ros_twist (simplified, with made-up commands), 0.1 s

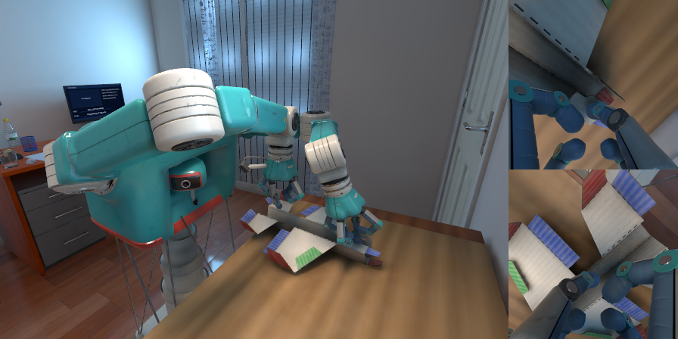R 365 27 904, -1 -1 -100, 18 98 -1, 6, tips 0 0 123, 19 0 91, 0 19 91, -20 0 91. L 558 23 862, 36 11 -92, 12 98 16, 6, tips 0 0 123, 20 0 91, 0 -20 91, -19 0 91. Base. Camera 615 -522 1220, -48 81 -34, 87 50 -3

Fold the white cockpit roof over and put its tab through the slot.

right_twist: {linear: {x: 0.000, y: 0.000, z: 0.000}, angular: {x: 0.00, y: 0.00, z: 0.00}}
right_gripper: {position: 0.006}
right_thumb: {thumb_x: 0.000, thumb_y: 0.000, thumb_z: 0.000}
right_index: {index_x: 0.000, index_y: 0.000, index_z: 0.000}
right_middle: {middle_x: 0.000, middle_y: 0.000, middle_z: 0.000}
right_ring: {ring_x: 0.000, ring_y: 0.000, ring_z: 0.000}
left_twist: {linear: {x: 0.000, y: 0.000, z: 0.000}, angular: {x: 0.00, y: 0.00, z: 0.00}}
left_gripper: {position: 0.006}
left_thumb: {thumb_x: 0.000, thumb_y: 0.000, thumb_z: 0.000}
left_index: {index_x: 0.000, index_y: 0.000, index_z: 0.000}
left_middle: {middle_x: 0.000, middle_y: 0.000, middle_z: 0.000}
left_ring: {ring_x: 0.000, ring_y: 0.000, ring_z: 0.000}
cmd_vel: {linear: {x: 0.000, y: 0.000}, angular: {z: 0.00}}
